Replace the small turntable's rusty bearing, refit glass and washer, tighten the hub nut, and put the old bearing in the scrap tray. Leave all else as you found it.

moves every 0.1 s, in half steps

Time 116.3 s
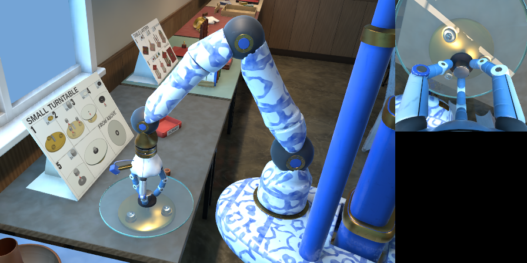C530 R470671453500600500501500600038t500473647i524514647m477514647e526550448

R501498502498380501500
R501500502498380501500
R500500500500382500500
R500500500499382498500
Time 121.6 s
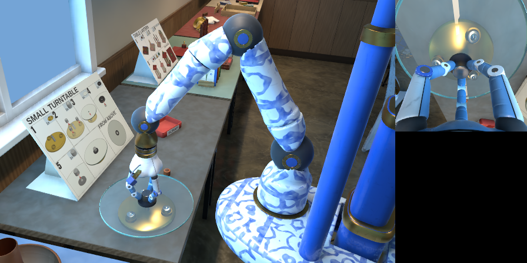C530 R469671454499600500443500582026t500478646i519510647m483511647e526550454

R503500501502618499500i485495493m511490493
R503500501500618500500
R504498500500618500500
R504498500502618499500
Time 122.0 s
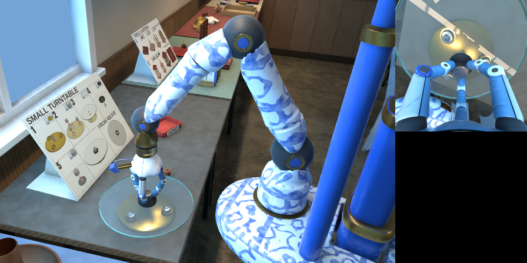C530 R469671454499600500527501596026t500478646i518510646m482511646e526550449

R503498501502618499500
R503500501502618499500
R503500501500618500500
R503498501500618500500
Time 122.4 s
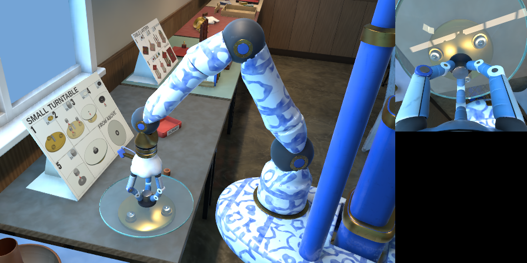C530 R469671454499600500587501550026t500478646i518510646m482510647e525550443

R503498501502610499500i487495494
R502498499502570499500
R502498499500526500500
hold
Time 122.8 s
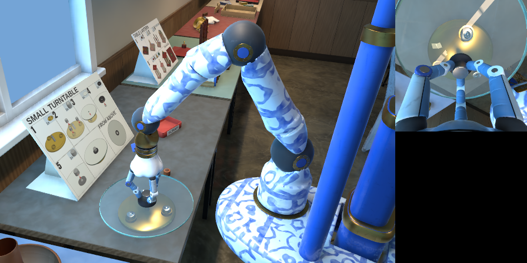C530 R470671454499600500600501499026t500478646i517510646m481510646e525551439

hold
Rt500508497i491496496m509494495
R501498502500498500500t500503499i497499499m503498499
Rt500499500i501500500m499500500
Rt500499500i501501500m499501500
Rt500498500i502501500m499501500
